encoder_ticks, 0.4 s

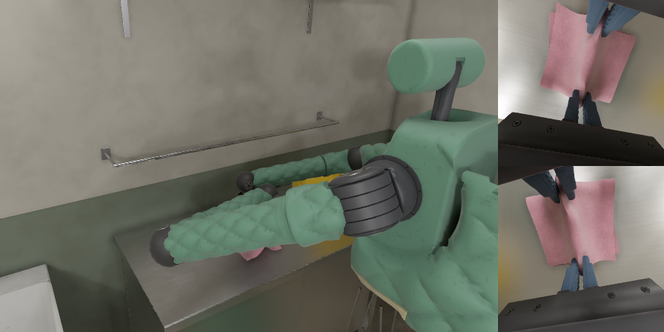R joints 65 26 -86 91 70 -84 -111, 773 -6 68, -7 1 -100, 6 100 0, 8. L joints 61 30 -88 109 57 -85 76, 662 0 68, 6 -1 -100, -6 -100 0, 9. Torso joints 921. Base. Camera -270 881 948, 70 -59 -40, -64 -77 3
2789,2341,1069,3087,2844,1088,784,8,2741,2393,1051,3289,2701,1078,2913,9,921,0,0,2048

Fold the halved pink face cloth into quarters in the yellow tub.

2812,2328,1083,3099,2864,1056,802,5,2769,2421,1066,3326,2733,1058,2913,4,921,0,0,2048
